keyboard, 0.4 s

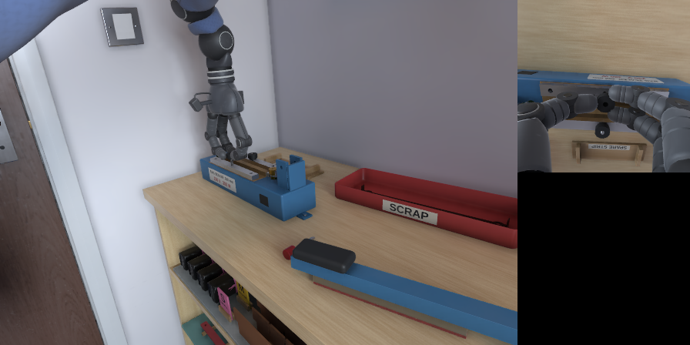R -90 247 787, 0 100 0, -58 0 81, 12, tips 0 -19 158, 15 15 160, -15 16 160. Camera 339, -3 35 94, 100 10 0

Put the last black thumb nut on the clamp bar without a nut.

> f10 x12
